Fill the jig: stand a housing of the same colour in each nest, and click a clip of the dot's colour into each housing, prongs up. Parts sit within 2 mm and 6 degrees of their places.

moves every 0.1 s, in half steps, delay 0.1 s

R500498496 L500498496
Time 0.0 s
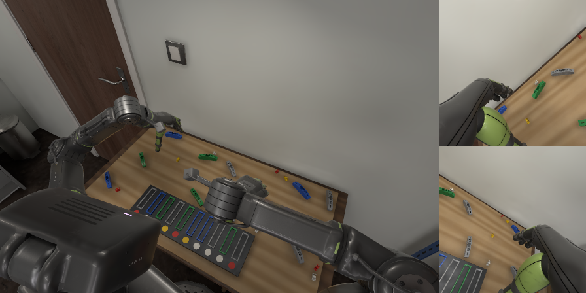C548 R510646330500600499557501582096t515488623i521606624m504606625r487607622l472604602e564602273 L450653401500600500442500419096t515512623i521394624m504394625r487393622l472396602e371646376

B501495506
B503483520
L504496496 B506468537
B509456551
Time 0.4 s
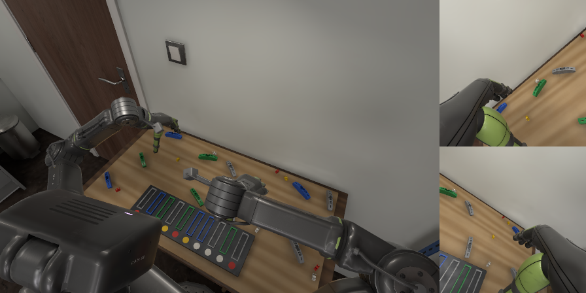C548 R510645331500600499553501585096t515488623i521606624m504606625r487607622l472604602e567602274 L448654400501600500445500416096t515512623i521394624m504394625r487393622l472396602e371646373

B510449559
B510449560
B509455553
B507466540
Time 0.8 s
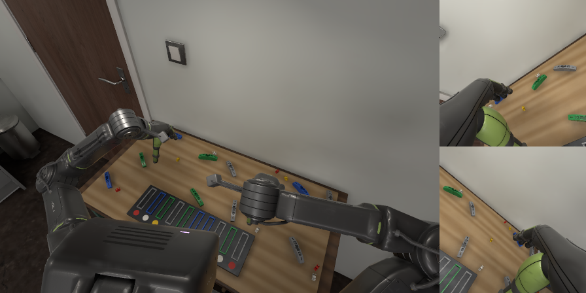C548 R522646332499600499538501593096t515488623i521606624m504606625r487607622l472604602e584602286 L448653388500600501461501408096t515512623i521394624m504394625r487393622l472396602e375646351

B504482522
hold
hold
hold
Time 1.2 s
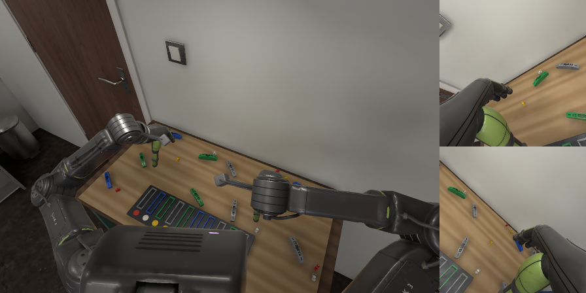C548 R523646334500600499532501595096t515488623i521606624m504606625r487607622l472604602e590602294 L447653386500600500466500406096t515512623i521394624m504394625r487393622l472396602e376646340

hold
hold
hold
hold
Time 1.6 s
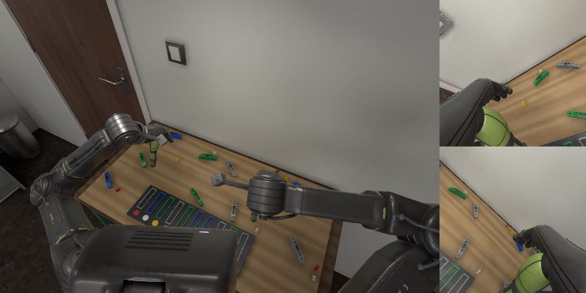C548 R523646334500600499533501595096t515488623i521606624m504606625r487607622l472604602e590602293 L446653386500600500466500406096t515512623i521394624m504394625r487393622l472396602e377646341

hold
hold
hold
hold
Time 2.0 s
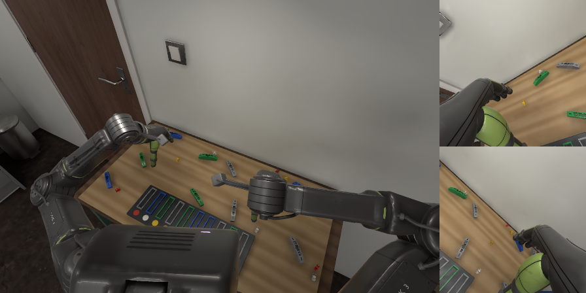C548 R522646334500600499533501595096t515488623i521606624m504606625r487607622l472604602e590602294 L446653386500600500466500406096t515512623i521394624m504394625r487393622l472396602e377646341

R499502494498500504500
R491508489495502511500
R482512486490504519500e506506497
R474516479485504526500e507504493
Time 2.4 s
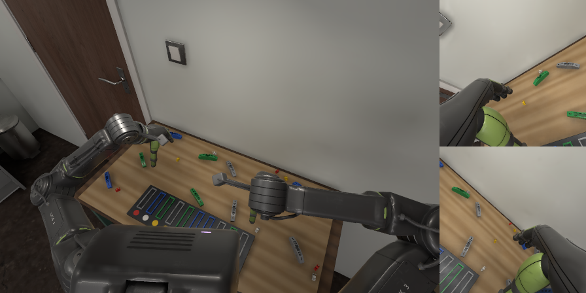C548 R521647333494600496533506594096t515488623i521606624m504606625r487607622l472604602e590603294 L446653386500600500466500406096t515512623i521394624m504394625r487393622l472396602e377646341

R467516472480508534500e511510493
R460516465475512541500e513514491
R452512462470514547500e513516491
R443504457464520554500e515516490
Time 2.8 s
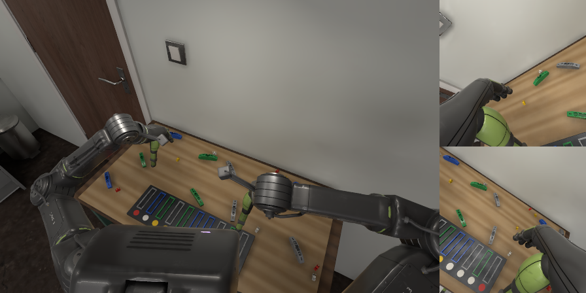C548 R511651326467592481535531588096t515488623i521606624m504606625r487607622l472604602e593604292 L446653386500600500466500406096t515512623i521394624m504394625r487393622l472396602e377646341

R437492454459526560500e517520488
R435478456452532565500e520524486
R436460462446536570500e520526484
R441442473437542573500e522528482
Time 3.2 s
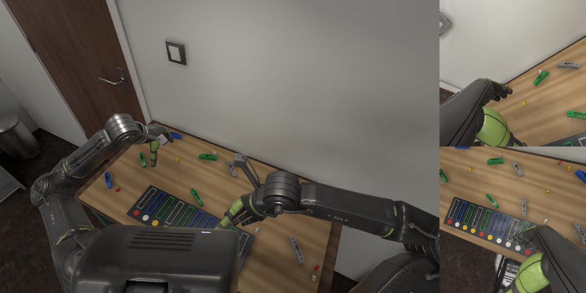C548 R495646317425558468528572564096t515488623i521606624m504606625r487607622l472604602e596608290 L446653386500600500466500406096t515512623i521394624m504394625r487393622l472396602e377646341

R449426488431550575500e523528478
R461414508423554576500e521528478
R477406528417556577500e521532478
R498404552411560576500e521530476
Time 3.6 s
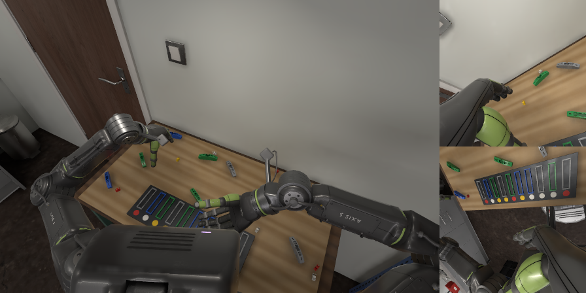C548 R484627317401493490492599509096t515488623i521606624m504606625r487607622l472604602e601614285 L446653386500600500466500406096t515512623i521394624m504394625r487393622l472396602e377646341

R524414575404562578500e521530472
R550430594401562577500e519530472
R574454607399562577500e517530472
R594482611399564577500
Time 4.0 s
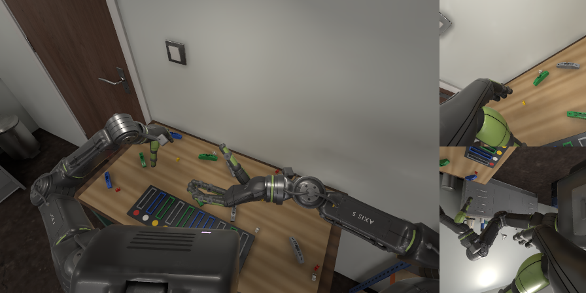C548 R491609338428457555433565463096t515488623i521606624m504606625r487607622l472604602e605620280 L446653386500600500466500406096t515512623i521394624m504394625r487393622l472396602e377646341

R608514607399564575500
R620542596399562575500
R624570579401562573500
R622594556405562570500
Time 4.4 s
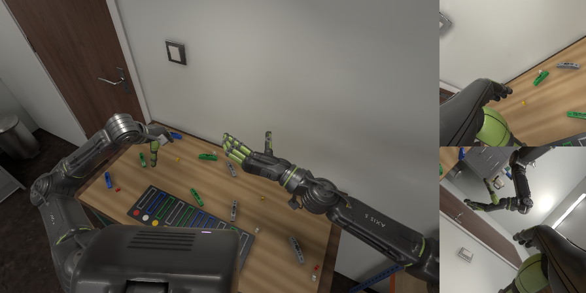C548 R518616363484496599402490483096t515488623i521606624m504606625r487607622l472604602e608625273 L446653386500600500466500406096t515512623i521394624m504394625r487393622l472396602e377646341

R617608532412560566500
R606616508416560561500e509526473
R592618486419558555500
R578614467426554550500
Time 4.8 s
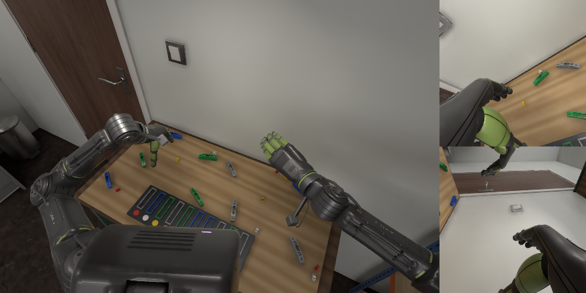C548 R543643368513559580424455546096t515488623i521606624m504606625r487607622l472604602e611630266 L446653386500600500466500406096t515512623i521394624m504394625r487393622l472396602e377646341

R566604453433552543500
R553592446440548535500
R541580442446542530500
R531566443453536525500
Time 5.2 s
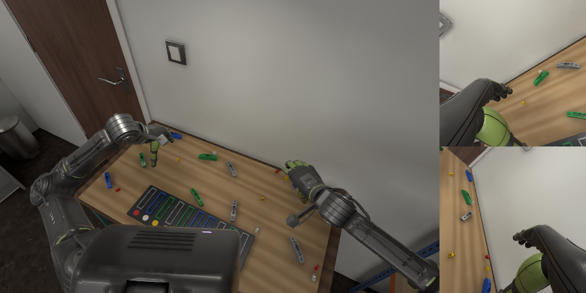C548 R557667356511593535463471588096t515488623i521606624m504606625r487607622l472604602e612632261 L446653386500600500466500406096t515512623i521394624m504394625r487393622l472396602e376646341

R522552448459530519500
R515538455466524514500
R510528465475518511500
R507518475483512506500
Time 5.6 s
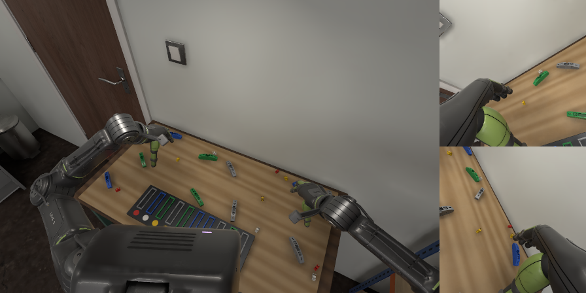C548 R561678344502600506486495599096t515488623i521606624m504606625r487607622l472604602e612633257 L446653386500600500466500406096t515512623i521394624m504394625r487393622l472396602e376646341

R504508486492508503500
hold
R498496498
hold
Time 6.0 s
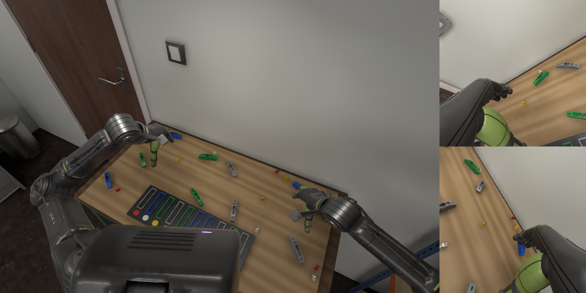C548 R562680342500600500491500600096t515488623i521606624m504606625r487607622l472604602e612633257 L446653386500600500466500406096t515512623i521394624m504394625r487393622l472396602e376646341

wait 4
R500496498
hold
hold
hold
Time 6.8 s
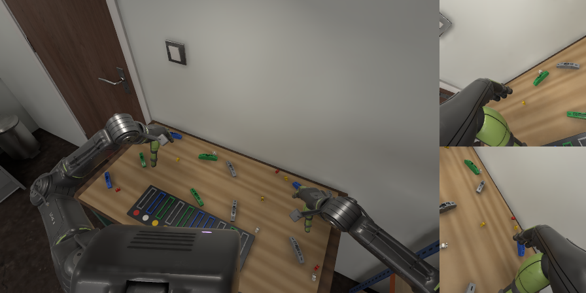C548 R562680342500600500491500600096t515488623i521606624m504606625r487607622l472604602e612633257 L446653386500600500466500406096t515512623i521394624m504394625r487393622l472396602e377646341

Lm500503500
Li498500500m500520498r500513502l500503502
Li496500500m500547483r501546492l502524507
Li495500500m502555459r502561468l506556494
Lm502538455r502548450l507560465
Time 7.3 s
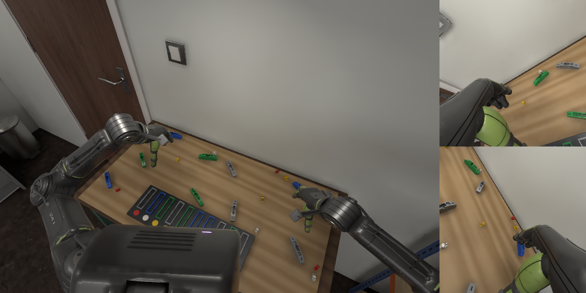C548 R562680342500600500491500600096t515488623i521606624m504606625r487607622l472604602e612633257 L446653386500600500466500406084t515512623i518395624m504431615r488427619l473412609e377646341

Li498500500m502514468r502520459l504536454
Ll501508468
Ll500499486
Lr500500495l501499494
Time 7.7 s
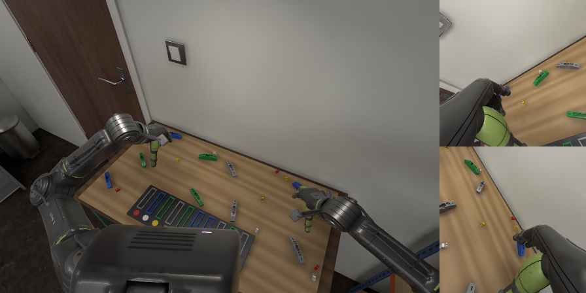C548 R562680342500600500491500600096t515488623i521606624m504606625r487607622l472604602e612633257 L446653386500600500466500406072t515512623i515395624m506456575r490460571l478461564e376646341

Rm500497500 Lr500500495
Ri498500500m500480498r500487501l500497502 Lr500500498
Ri496500500m500453483r500460494l502476507 Lr500500498
Ri495500500m502445459r502439468l506444494
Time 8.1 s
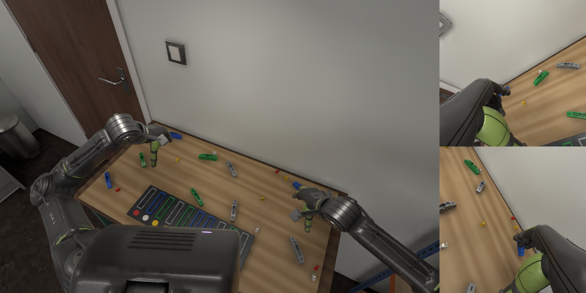C548 R562680342500600500491500600096t515488623i520606624m504592624r487598622l472602604e612633257 L446653386500600500466500406072t515512623i515394624m506456575r490460567l479461559e377646341

Rm503462455r503450451l507440465
Ri498500500m502486468r502477458l504464454
Rr501496479l501492468
Rr500500494l500501486
